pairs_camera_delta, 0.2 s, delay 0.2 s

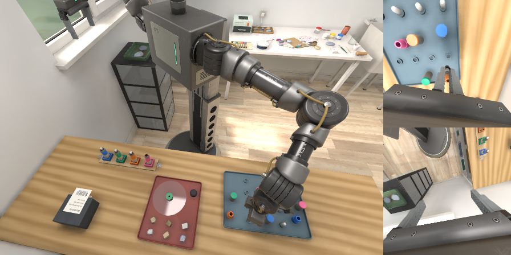R -461 -420 729, -4 58 82, -23 79 -57, 110. L 237 338 673, 1 63 77, -45 70 -56, 11. Base. Camera 1646, -2 -63 -78

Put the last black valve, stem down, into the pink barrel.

R: position x=-1 y=+1 z=+0 | L: position x=-85 y=-46 z=+17 rotation rx=+0.3 ry=+0.1 rz=-0.1 grip=-3 | base forward=+0 left=+0 turn_left=+0.0
